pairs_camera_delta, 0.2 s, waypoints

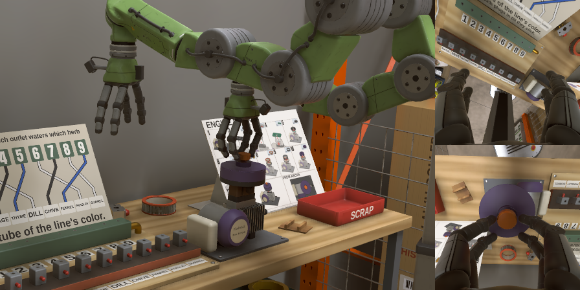R 55 18 1845, -5 98 21, -69 12 -72, 38, tips 18 -27 146, 18 27 146, -18 27 146, -18 -28 146. L -218 -49 1639, -5 98 21, 31 -18 93, 126, tips 18 74 147, 18 -74 147, -18 -74 147, -18 74 147. Base. Camera 635, 5 -98 -21

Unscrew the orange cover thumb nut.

R: position x=+9 y=-1 z=+4 rotation rx=-1.6 ry=+30.8 rz=+6.6 grip=+1 thumb thumb_x=+0 thumb_y=-1 thumb_z=+0 index index_x=+0 index_y=+1 index_z=+0 middle middle_x=+0 middle_y=+0 middle_z=+0 ring ring_x=+0 ring_y=+0 ring_z=+0 | L: position x=+0 y=+0 z=+0 rotation rx=+0.0 ry=+0.0 rz=+0.1 | base forward=+0 left=+0 turn_left=+0.0
